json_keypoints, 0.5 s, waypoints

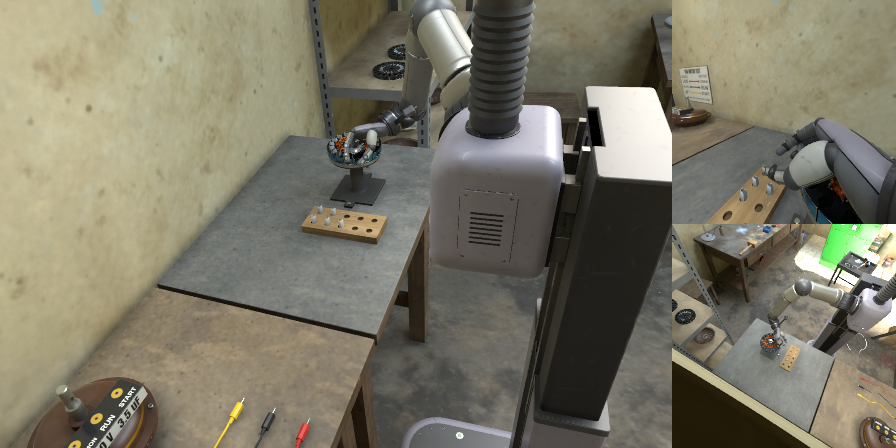R 368 -379 956, 13 81 -58, 97 3 26, 8, tips 13 25 104, 13 54 105, 6 36 62, -8 34 54. Base. Camera 27 625 1586, 30 -73 -61, -95 -30 -11
{"arm": {"points": [352.0, -475.8, 1025.3, 354.2, -379.5, 952.4, 381.2, -378.7, 959.5], "thumb": [12.6, 24.6, 104.3], "index": [12.6, 53.8, 105.5], "middle": [5.5, 36.5, 62.5], "ring": [-8.4, 34.0, 54.4]}, "base": [0.0, 0.0, 0.000]}

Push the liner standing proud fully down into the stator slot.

{"arm": {"points": [343.7, -466.1, 1032.8, 343.7, -370.3, 959.1, 371.8, -370.1, 964.9], "thumb": [12.8, 25.2, 104.4], "index": [12.4, 53.2, 105.4], "middle": [4.7, 36.7, 62.3], "ring": [-7.5, 33.4, 57.0]}, "base": [0.1, 0.0, 0.000]}
